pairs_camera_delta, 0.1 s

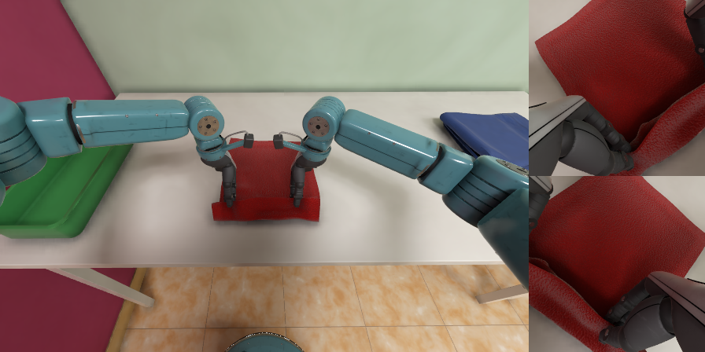R 83 62 540, -8 98 17, 0 -17 99, 1, tips 17 36 125, 23 52 126, 4 52 126. L -87 61 541, 9 98 16, 1 16 -99, 1, tips 14 -35 126, 21 -51 126, 4 -51 125. Base. Head 0 50. Camera 1291, 0 -64 -77

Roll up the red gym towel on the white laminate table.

R: position x=+2 y=+1 z=-8 rotation rx=+0.5 ry=+0.0 rz=+0.0 grip=-1 thumb thumb_x=+0 thumb_y=+19 thumb_z=-7 index index_x=-3 index_y=-12 index_z=-5 middle middle_x=+0 middle_y=-6 middle_z=-3 | L: position x=+2 y=+1 z=-7 rotation rx=+1.0 ry=+0.4 rz=-0.3 grip=-1 thumb thumb_x=+2 thumb_y=-21 thumb_z=-7 index index_x=-1 index_y=+11 index_z=-4 middle middle_x=+1 middle_y=+5 middle_z=-3 | base forward=+0 left=+0 turn_left=+0.0
